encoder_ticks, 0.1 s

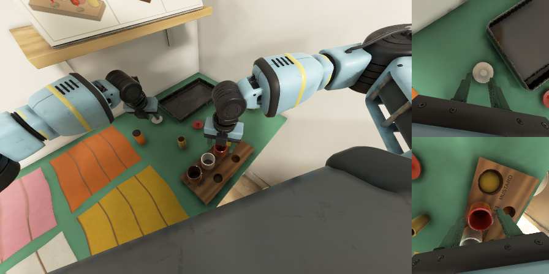R joints -52 140 70 120 89 -74 111, 425 -157 55, 0 0 -100, -52 -86 0, 66. L joints 113 16 -93 70 73 -67 38, 669 60 48, 33 -12 -94, -33 -94 1, 34. Torso joints 367. Base. Head -19 54. Camera 197 -24 478, 55 -19 -81, -32 -95 0
1459,3643,2847,3416,3056,1203,3308,66,3339,2230,993,2842,2882,1288,2481,34,367,0,0,2048,1833,2666

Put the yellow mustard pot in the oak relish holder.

1474,3635,2881,3423,3087,1170,3302,66,3338,2230,993,2842,2882,1288,2481,34,367,0,0,2048,1833,2666
